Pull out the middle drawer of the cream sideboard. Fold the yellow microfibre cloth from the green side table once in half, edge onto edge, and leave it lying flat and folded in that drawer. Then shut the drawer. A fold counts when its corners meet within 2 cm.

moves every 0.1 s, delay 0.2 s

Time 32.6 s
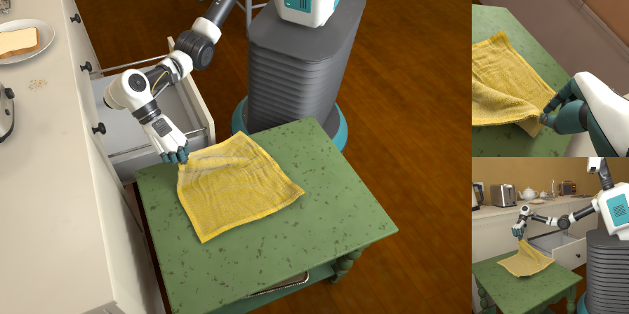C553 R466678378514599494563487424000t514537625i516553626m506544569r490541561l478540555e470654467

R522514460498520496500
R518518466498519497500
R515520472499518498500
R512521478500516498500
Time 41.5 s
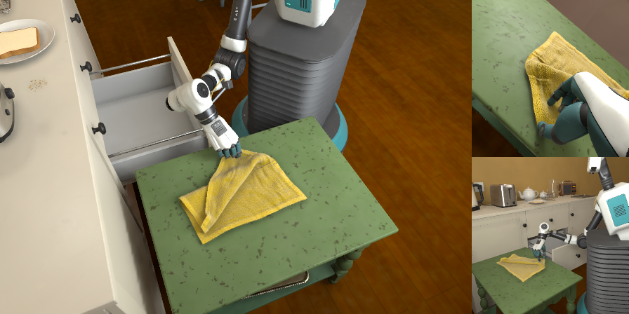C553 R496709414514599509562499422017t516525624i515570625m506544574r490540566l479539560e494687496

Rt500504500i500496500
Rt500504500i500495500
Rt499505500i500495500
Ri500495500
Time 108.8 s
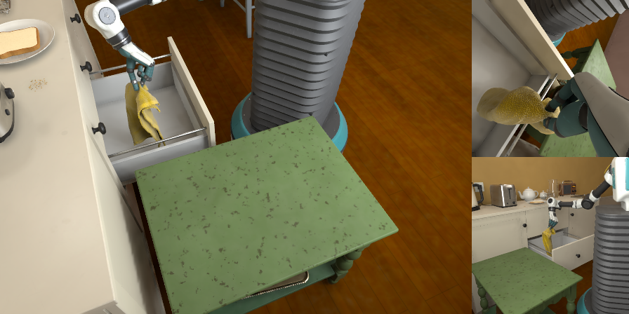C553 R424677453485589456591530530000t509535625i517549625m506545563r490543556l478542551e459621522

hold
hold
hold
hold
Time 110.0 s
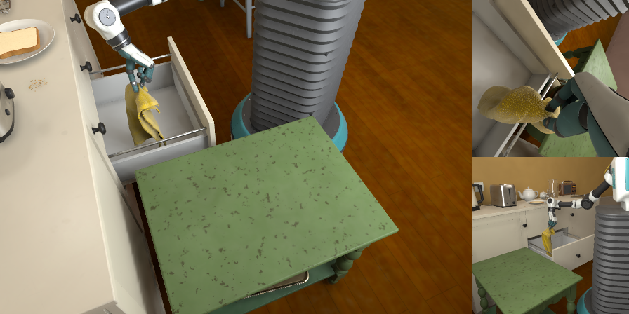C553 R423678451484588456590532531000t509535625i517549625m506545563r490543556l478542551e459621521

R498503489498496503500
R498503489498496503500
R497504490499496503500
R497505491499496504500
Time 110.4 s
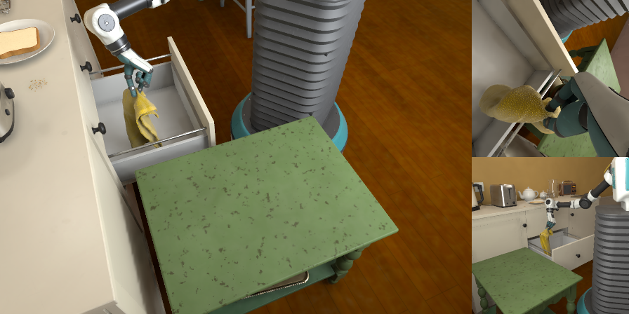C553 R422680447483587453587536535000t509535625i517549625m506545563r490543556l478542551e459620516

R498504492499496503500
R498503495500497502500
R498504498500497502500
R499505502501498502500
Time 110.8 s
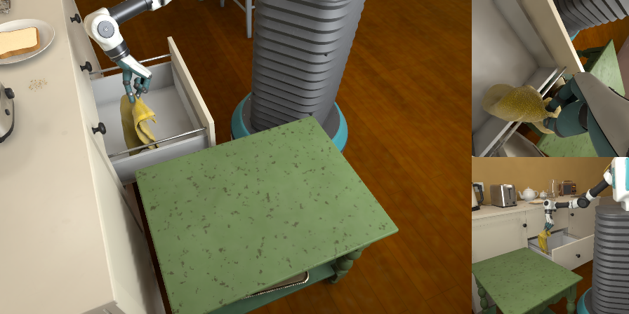C553 R421682444483586451584539539000t509535625i517549625m506545563r490543556l478542551e459618512

R500507508501498501500
R499508513502499500500
R498511518503499499500
R498512521503498499500
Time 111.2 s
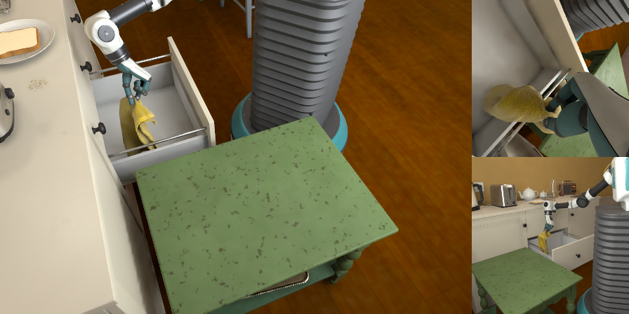C553 R420686446483586452582539541000t509535625i517549625m506545563r490543556l478542551e459618512

R498514524503498499500
R498514526503498499500
R499514526504497499500
R499514526504496500500
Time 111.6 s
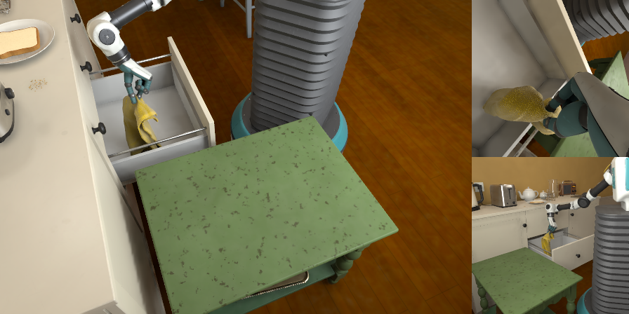C553 R419692455485588455582536545000t509535625i517549625m506545563r490543556l478542551e459618516

R498515526504496501500
R498516526504496501500
R498516525503495501500
R499516524503495502500
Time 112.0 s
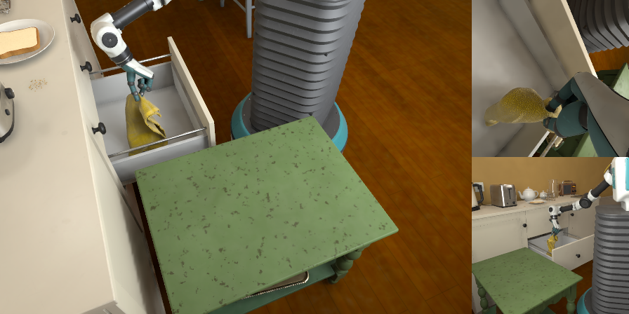C553 R418698465487591460579534551000t509535625i517549625m506545563r490543556l478542551e458620519

R499516524503494503500
R499517524503494503500
R498517524503493503500
R499518524504492503500
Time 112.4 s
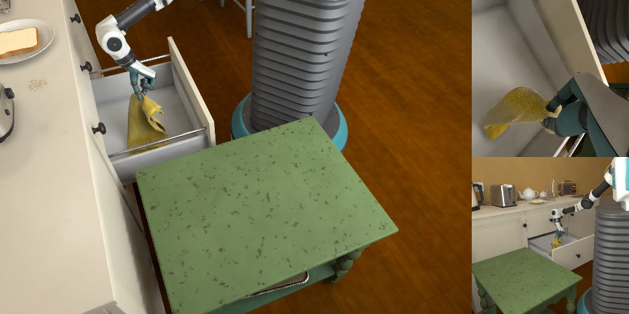C553 R417706474488592462574534558000t509535625i517549625m506545563r490543556l478542551e459621522

R499518523504491503500
R499518523503491504500
R499518523503491504500
R499518523503491504500
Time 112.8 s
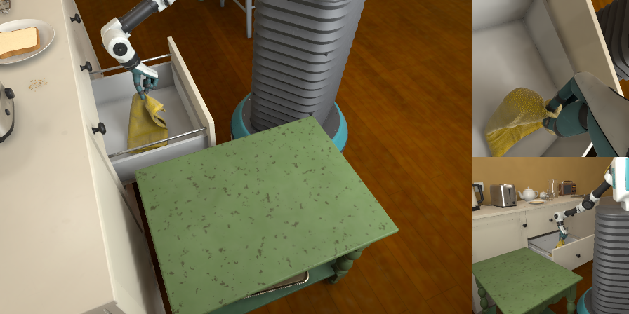C553 R416714483488593465566534568000t509535625i517549625m506545563r490543556l478542551e459622524

R499517521503491504500
R500516520503491504500
R500514517503492504500
R500511514502494503500
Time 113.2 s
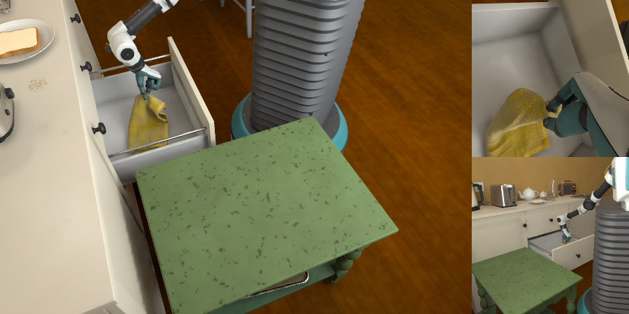C553 R415721491488594467555534576000t509535625i517549625m506545563r490543556l478542551e460624526

R500506510501496502500
R500503507501497501500
hold
hold
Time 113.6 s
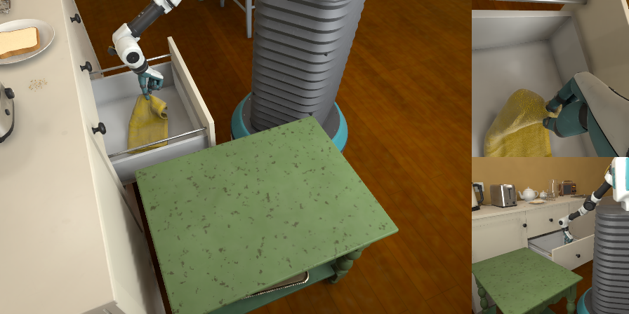C553 R414725496487594468549534580000t509535625i517549625m506545563r490543556l478542551e461624526

hold
R502497501
hold
hold
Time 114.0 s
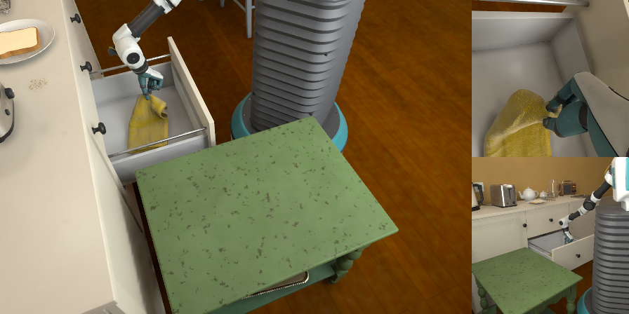C553 R414726496488594468548534581000t509535625i517549625m506545563r490543556l478542551e460624525

hold
hold
hold
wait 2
R501496501
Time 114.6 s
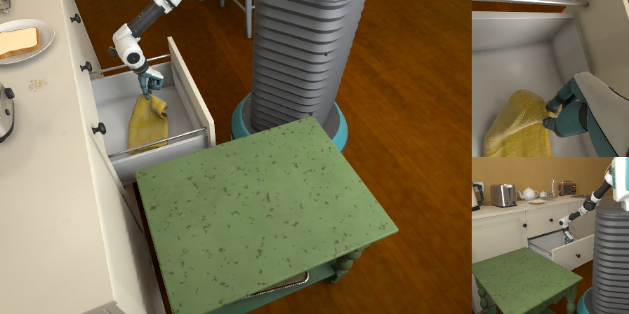C553 R414726496488594468548534581000t509535625i517549625m506545563r490543556l478542551e460624526

Re502508509
R501496501e503514514
R502497500e503519517
Re501520518
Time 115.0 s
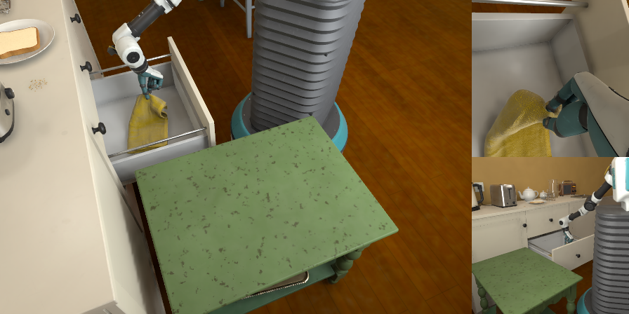C553 R414725496487594469548533581000t509535625i517549625m506545563r490543556l478542551e461627529

Re500522519
Re498523519
Re497523519
Re495523519
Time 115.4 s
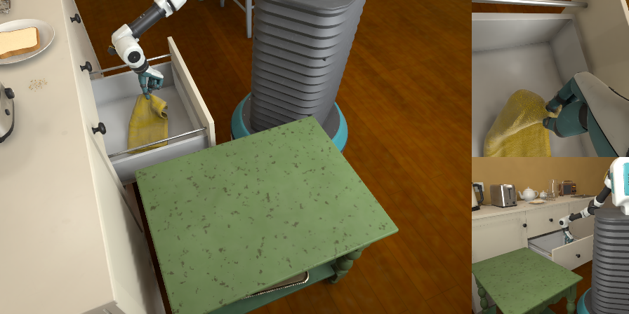C553 R414725496487594469548533581000t509535625i517549625m506545563r490543556l478542551e461635536

Re494522518
Re492521517
Re492519515
Re491517514
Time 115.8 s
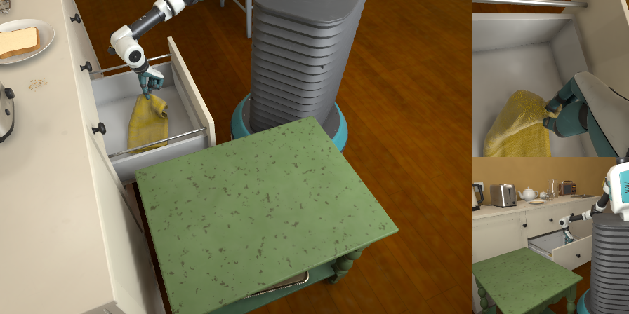C553 R414725496487594469548534581000t509535625i517549625m506545563r490543556l478542551e459644543

Re491515512
Re491513510
R501499501e492511508
Re494508506
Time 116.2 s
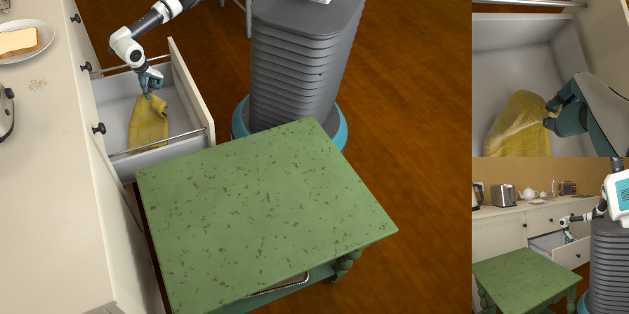C553 R414725496487594468548534581000t509535625i517549625m506545563r490543556l478542551e456651548

Re495506504
hold
hold
hold
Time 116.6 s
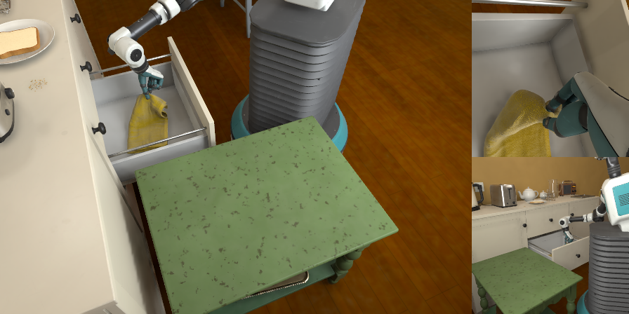C553 R414725496487594468548534581000t509535625i517549625m506545563r490543556l478542551e454653550

hold
R501500500
hold
hold
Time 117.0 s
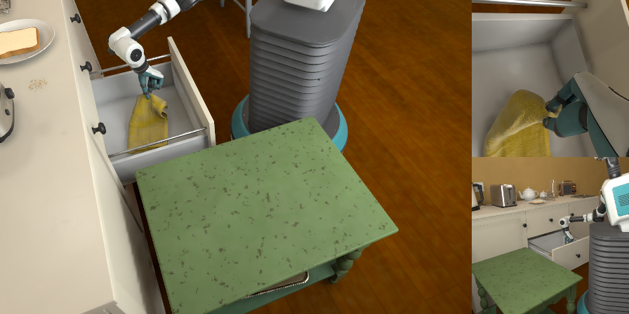C553 R414725496487594468548534581000t509535625i517549625m506545563r490543556l478542551e454653550

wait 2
R501499501
R500500505501498501500
R499502510502494501500
R498505517504491501500
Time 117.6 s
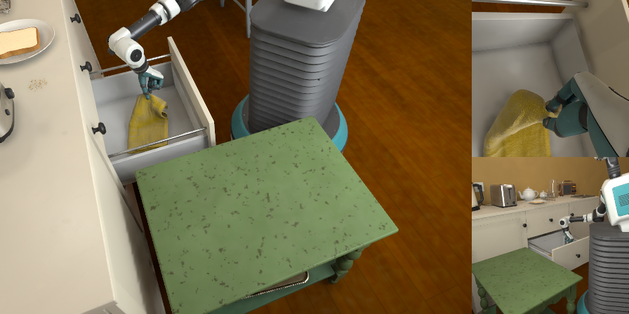C553 R414725496487594469548533581000t509535625i517549625m506545563r490543556l478542551e454653550

R497508521505488501500
R497509522505487501500
R497510521504487500500
R497511519504488500500
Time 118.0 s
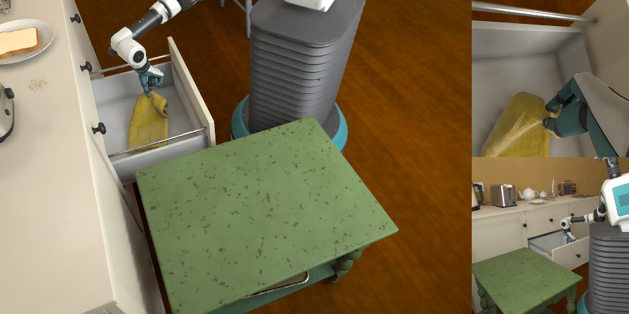C553 R413729504491596472535529589000t509535625i517549625m506545563r490543556l478542551e454653553

R497513517503488501500
R497514516503488501500
R497513515502489501500
R498510512502491500500
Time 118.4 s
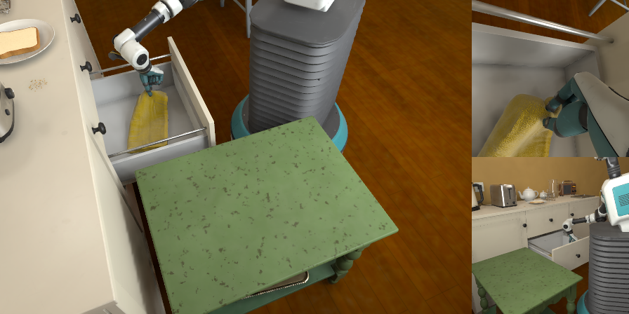C553 R411734511495597475520525595000t510535625i517549625m506545563r490543556l478542551e456653555

R500507510502493500500
R500504505
hold
R500498500
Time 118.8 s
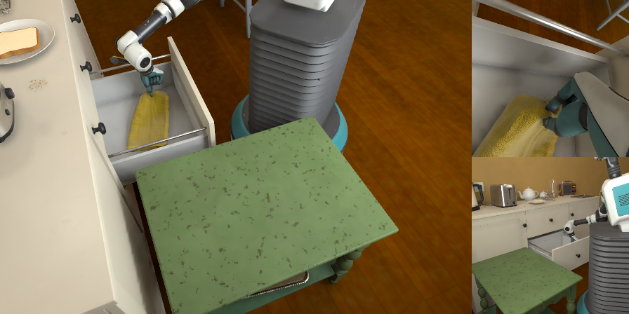C553 R411738514497597477510523597000t510535625i517549625m506545563r490543556l478542551e457654556

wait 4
R501499500
hold
hold
hold
